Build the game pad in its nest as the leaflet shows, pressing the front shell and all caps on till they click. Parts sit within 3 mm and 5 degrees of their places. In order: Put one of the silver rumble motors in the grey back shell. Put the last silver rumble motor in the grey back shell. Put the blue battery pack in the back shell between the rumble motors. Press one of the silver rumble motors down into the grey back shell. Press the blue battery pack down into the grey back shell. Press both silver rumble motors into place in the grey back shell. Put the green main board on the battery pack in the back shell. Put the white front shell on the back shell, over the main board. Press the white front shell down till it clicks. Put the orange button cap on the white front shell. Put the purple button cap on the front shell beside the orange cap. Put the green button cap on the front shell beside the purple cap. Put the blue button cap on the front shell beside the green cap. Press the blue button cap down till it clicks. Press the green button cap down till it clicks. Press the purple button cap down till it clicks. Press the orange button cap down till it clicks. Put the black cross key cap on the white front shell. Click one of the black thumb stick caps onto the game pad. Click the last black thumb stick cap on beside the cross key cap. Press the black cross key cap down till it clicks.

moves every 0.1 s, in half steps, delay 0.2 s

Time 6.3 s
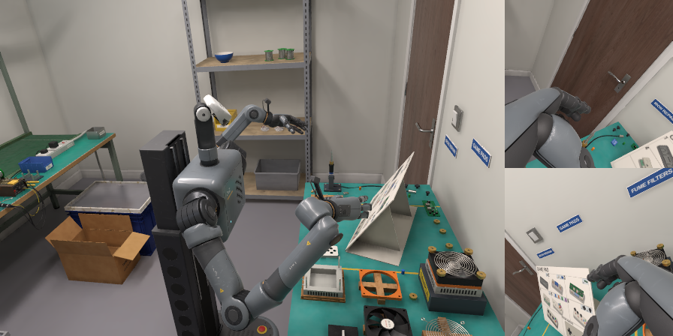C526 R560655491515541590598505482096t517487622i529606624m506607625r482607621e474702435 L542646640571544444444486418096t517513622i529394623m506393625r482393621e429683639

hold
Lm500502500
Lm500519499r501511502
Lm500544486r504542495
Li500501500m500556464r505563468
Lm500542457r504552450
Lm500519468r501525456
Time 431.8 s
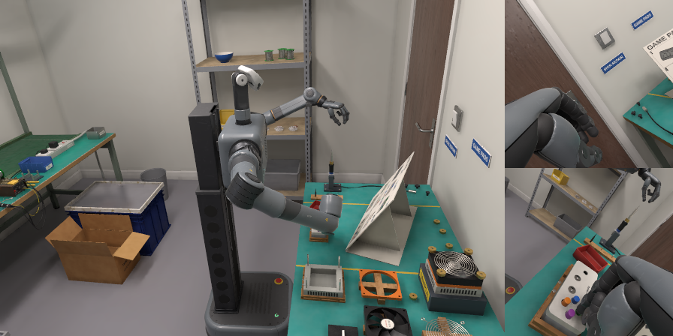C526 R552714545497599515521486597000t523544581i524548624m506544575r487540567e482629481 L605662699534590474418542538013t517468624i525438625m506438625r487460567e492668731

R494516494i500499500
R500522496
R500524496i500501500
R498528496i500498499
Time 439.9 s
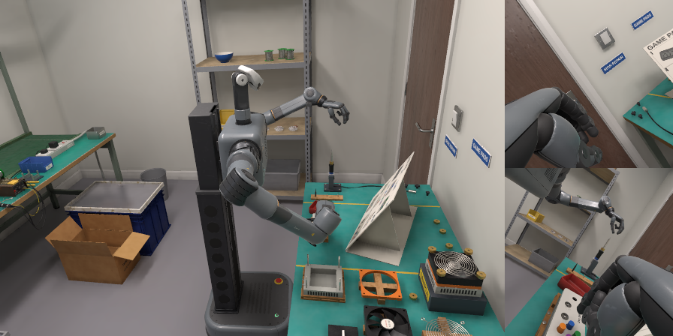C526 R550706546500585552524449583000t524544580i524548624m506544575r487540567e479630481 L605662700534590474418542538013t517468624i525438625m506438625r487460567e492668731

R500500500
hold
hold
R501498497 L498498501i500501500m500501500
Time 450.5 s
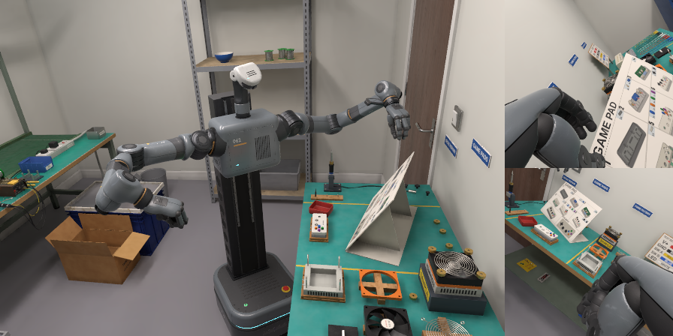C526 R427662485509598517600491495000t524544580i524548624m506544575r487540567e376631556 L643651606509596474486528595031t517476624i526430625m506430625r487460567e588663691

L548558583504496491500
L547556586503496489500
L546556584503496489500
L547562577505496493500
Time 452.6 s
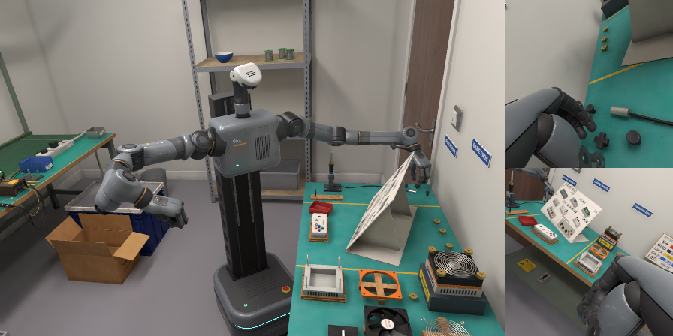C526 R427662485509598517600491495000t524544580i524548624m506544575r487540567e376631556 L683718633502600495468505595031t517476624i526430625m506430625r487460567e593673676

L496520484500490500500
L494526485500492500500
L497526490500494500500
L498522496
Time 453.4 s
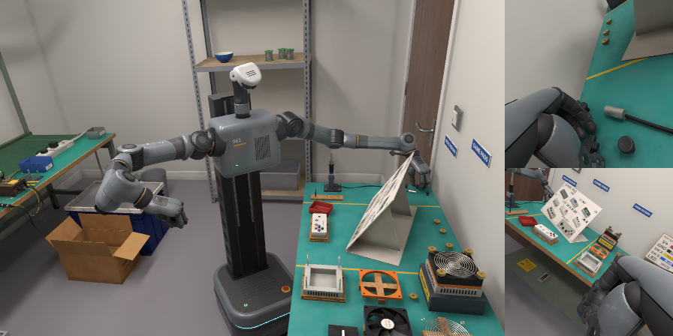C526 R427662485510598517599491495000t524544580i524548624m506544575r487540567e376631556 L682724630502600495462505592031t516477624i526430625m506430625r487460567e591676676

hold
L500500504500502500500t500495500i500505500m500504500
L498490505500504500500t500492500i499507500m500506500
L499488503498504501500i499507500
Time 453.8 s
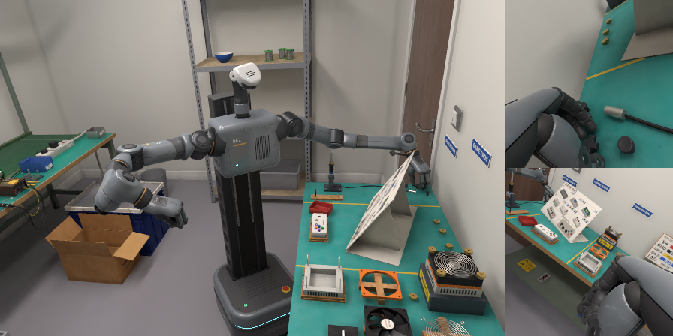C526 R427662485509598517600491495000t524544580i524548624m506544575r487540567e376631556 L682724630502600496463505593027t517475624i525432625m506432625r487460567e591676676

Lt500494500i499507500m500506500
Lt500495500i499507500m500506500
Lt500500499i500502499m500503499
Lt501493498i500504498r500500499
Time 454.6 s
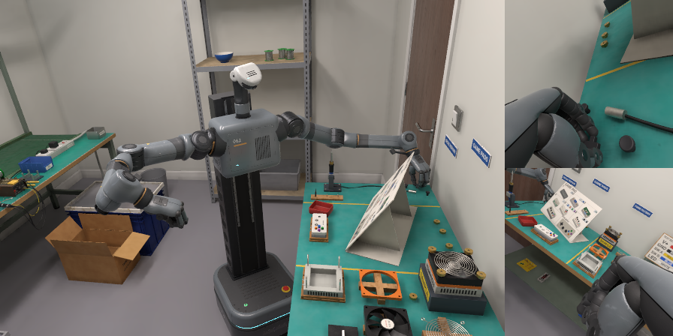C526 R427662485509598517600491495000t524544580i524548624m506544575r487540567e376631556 L682723630502600495464505593015t517469623i525438625m506437624r487460565e591676677

Lr500500497
Lt501488496r500500497
L500496500
L500480500r500500497
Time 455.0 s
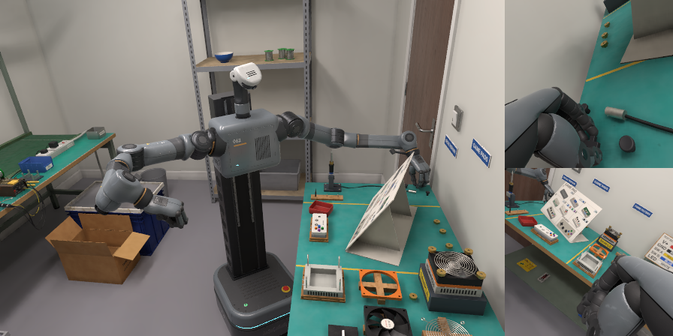C526 R427662485509598517600491495000t524544580i524548624m506544575r487540567e376631556 L682723630502600495464505593014t517468624i525438625m506437625r487460561e591676677

L500462500e500492504
L501458502
L500466500r500499499
L500480500
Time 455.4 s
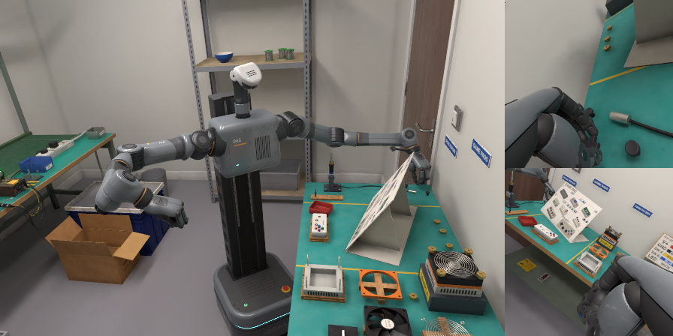C526 R427662485509598517600491495000t524544580i524548624m506544575r487540567e376631556 L682715631502600495464505593014t516468623i525438625m506437625r487460558e592674677

hold
Lr500499499
L500500500
L497498499
L485488497500502500500r500499499
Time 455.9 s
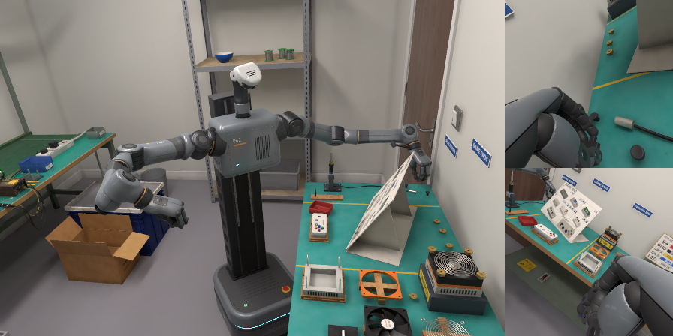C526 R427662485509598517600491495000t524544580i524548624m506544575r487540567e376631556 L682714630502600495464505593014t516468623i525438625m506437625r487458557e592673678

L470478496500506500500
L449468494500510500500
L432466492500512500500
L416468492500514500500
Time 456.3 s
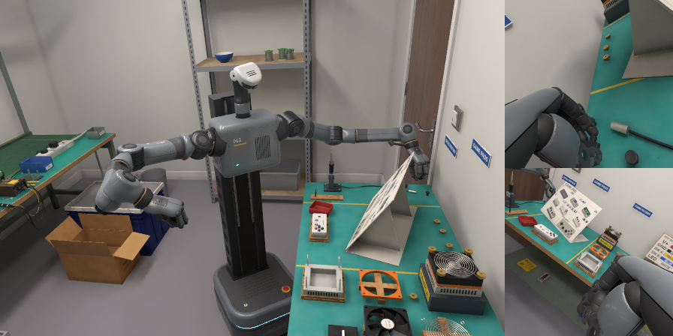C526 R428662485509598517600491495000t524544580i524548624m506544575r487540567e376631557 L673709629502600495469505595014t516468623i525438625m506437625r486458556e589673683

L408474494498516501500e453516547
L401480495498518501500e450520541
L400486496499518503500
L401492498499518503500
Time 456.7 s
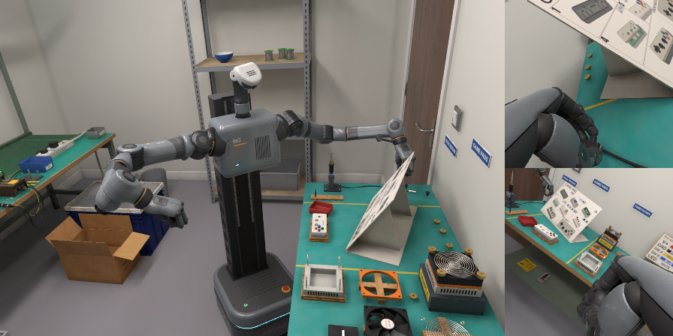C526 R427662485509598517600491495000t524544580i524548624m506544575r487540567e376631556 L656704628502600495479505598014t516468623i525438625m506437625r486458556e579676694

L400496500499520503500
L400500500498518501500
L403502498498518501500
L415502499501516502500e452512520
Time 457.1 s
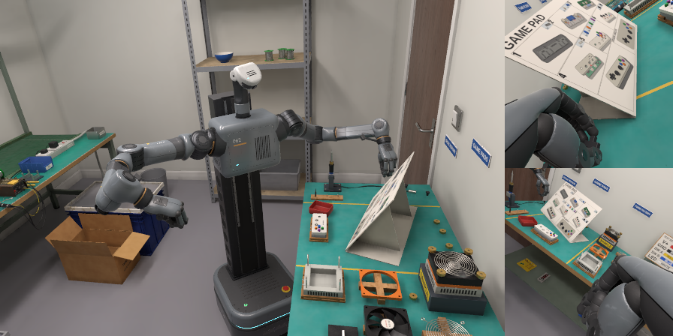C526 R427662485509598517600491495000t524544580i524548624m506544575r487540567e376631556 L635703628501600495492505600014t516468623i525438625m506437625r486457556e567679702

L430502497501514502500
L449504498499510503500
L465504499499508503500
L482502501
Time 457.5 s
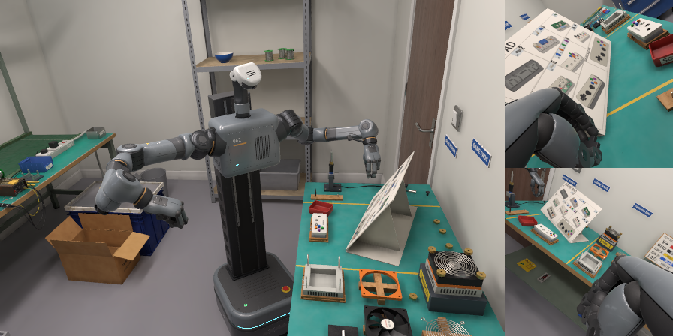C526 R427662485509598517600491495000t524544580i524548624m506544575r487540567e376631556 L619704628500600495503505600014t516468623i525438625m506437625r486457556e558680706

hold
hold
hold
hold
hold
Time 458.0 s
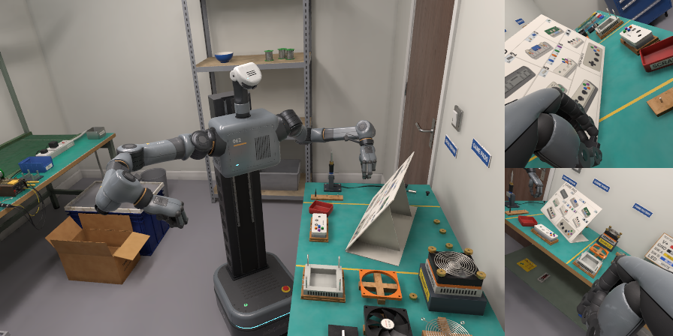C526 R427662485509598517600491495000t524544580i524548624m506544575r487540567e376631556 L617704628499600495504505600014t516468623i525438625m506437625r486458556e557680706

R500492500e500494500 L500492500e500494500
R500482500e500482500 L500482500e500482500
R500468500e500468500 L500470500e500470500
R500458500e500460500 L500458500e500462500
R500448500e502456499 L500448500e503454501
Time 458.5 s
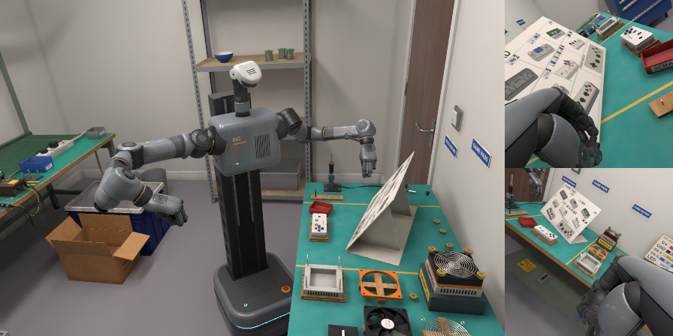C526 R427657485509598517600491495000t524544580i524548624m506544575r487540567e376627556 L617699628499600495504505600014t516468623i525438625m506437625r486457556e557677706

R500450500e500456500 L500450500e503454501
R500452500e500458500 L500454500e501456502
R500460500e500460500 L500460500e500460500
R500460500e500460500 L500460500e500460500
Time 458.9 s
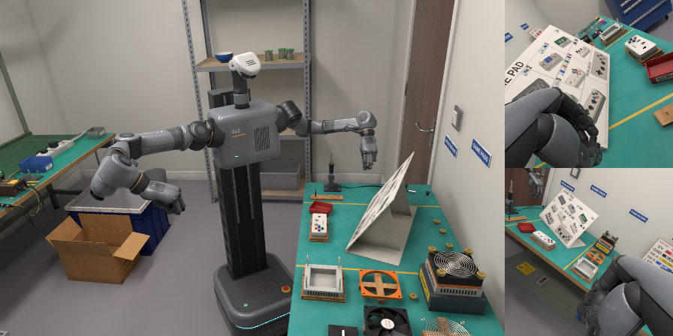C526 R427646485509598517600491495000t524544580i524548624m506544575r487540567e376618556 L617688628499600495504505600014t516468623i525438625m506437625r486458556e557667706

R500460500e500460500 L500458500e500460500
R500460500e500460500 L500460500e500460500
R500462500e500460500 L500462500e498460501
R500460500e500460500 L500462500e497460499
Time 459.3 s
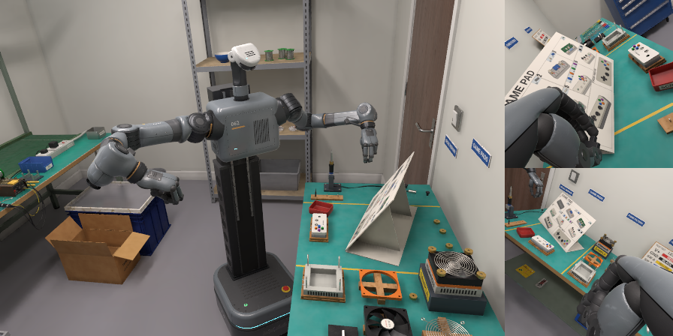C526 R427638485509598517600491495000t524544580i524548624m506544575r487540567e376609556 L617680628499600495504505600014t516468623i525438625m506437625r486457556e557659706

R500458500e500458500 L500458500e497458499
R500456500e500454500 L500456500e500456500
R500458500e500456500 L500458500e500456500
R500458500e498456501 L500458500e498458501
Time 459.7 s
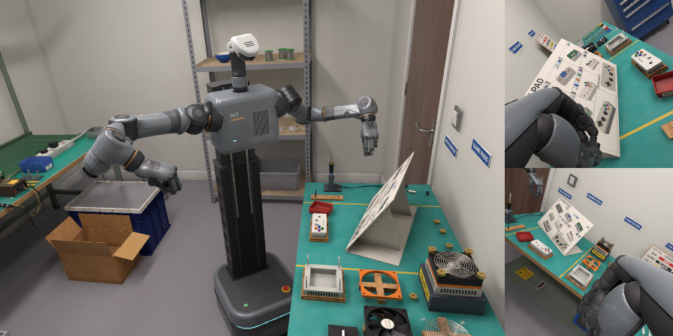C526 R427630485509598517600491495000t524544580i524548624m506544575r487540567e376600556 L617672628499600495504505600014t516468623i525438625m506437625r486458556e557649706

R500464500e498458501 L500464500e497460499
R500474500e498466501 L500474500e496468500
Le497484499
hold
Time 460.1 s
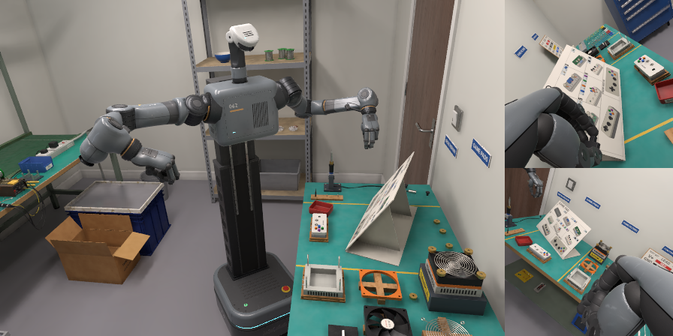C526 R427622485509598517600491495000t524544580i524548624m506544575r487540567e376591556 L617664628499600495504505600014t516468623i525438625m506437625r486458556e557641706

hold
hold
hold
B500500499
B503500492
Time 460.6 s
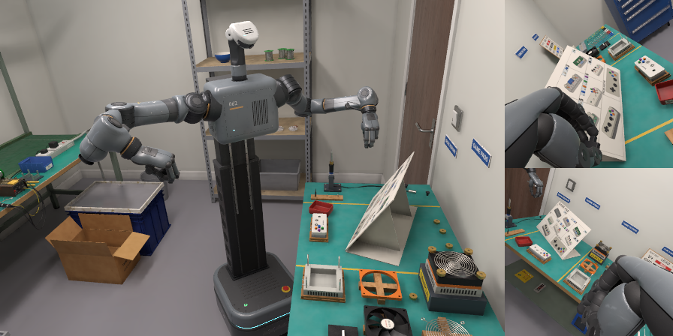C526 R428622485509598517600491495000t524544580i524548624m506544575r487540567e376591556 L617664628499600495504505600014t516468623i525438625m506437625r486458556e557641706

B509500478
R499500498 L500500496 B516499460
R497502495 B521499444
B525498435
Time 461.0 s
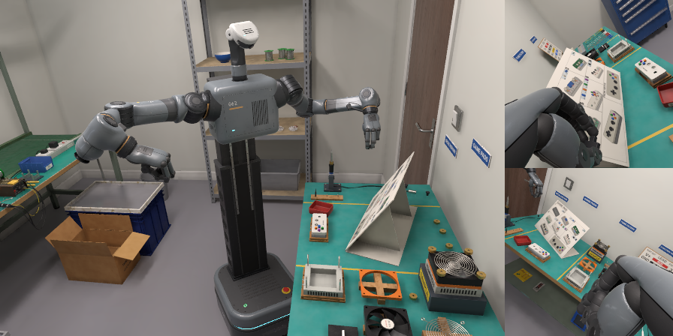C526 R417622486510598516599492487000t524544580i524548624m506544575r487540567e373591559 L617664613499600495512506599014t516468623i525438625m506437625r486458556e561641698

R496502497 L497498495 B527498433
B526498435
B523499444
B518499456
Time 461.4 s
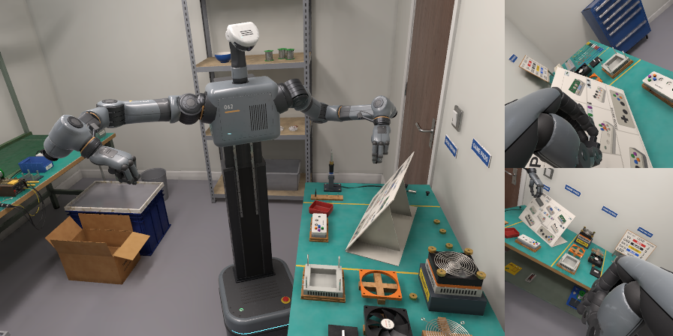C526 R393622489513598514595491470000t524544580i524548624m506544575r487540567e361591571 L613664578498600495529505596014t516468623i525438625m506437625r486458556e574641669

B511499473
R504498503 L503498505
L503498510
R505496504
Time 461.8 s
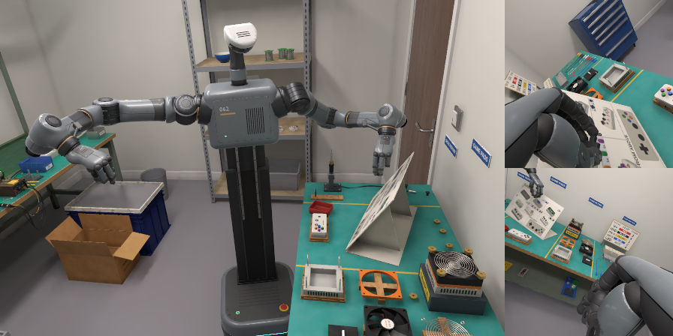C526 R381622491515598513592491461000t524544580i524548624m506544575r487540567e357591577 L608664560498600496538504592014t516468623i525438625m506437625r486458556e579641655

hold
L500500496
hold
hold
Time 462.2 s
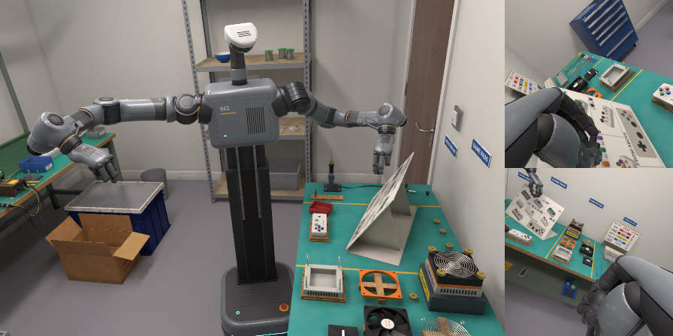C526 R382622492514598513592491462000t524544580i524548624m506544575r487540567e358591576 L609664562498600495537505593014t516468623i525438625m506437625r486458556e578641656

hold
hold
hold
L484514495500506500500 B500500500
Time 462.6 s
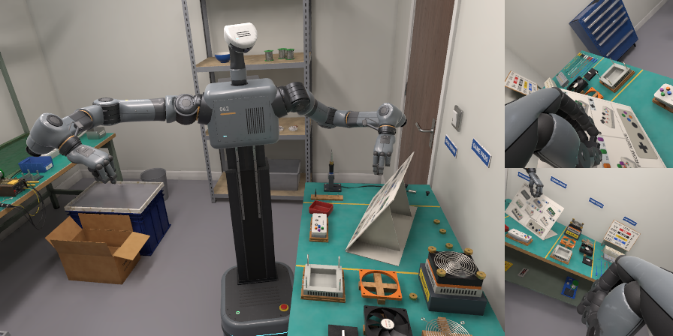C526 R382622492515598513592491462000t524544580i524548624m506544575r487540567e358591576 L609664562498600495538505593014t516468623i525438625m506437625r486458556e578641656

L466532492500514500500
L446548489500524500500
L433560487500530500500
L425570484500532500500
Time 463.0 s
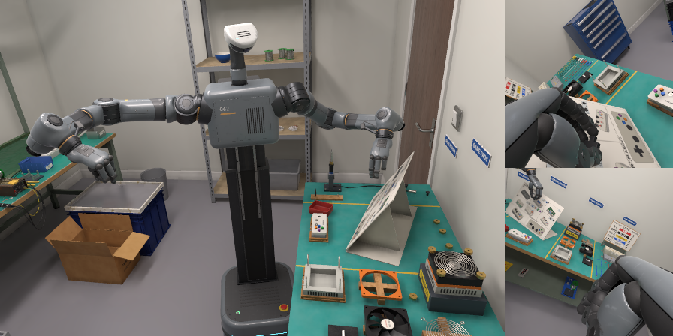C526 R382622492515598513592491462000t524544580i524548624m506544575r487540567e358591576 L600672560497600496549505587014t516468623i525438625m506437625r486458556e577642656

L421574484498534501500
L421572484498536501500
L422570483500538500500
L422570483500538500500e497524474
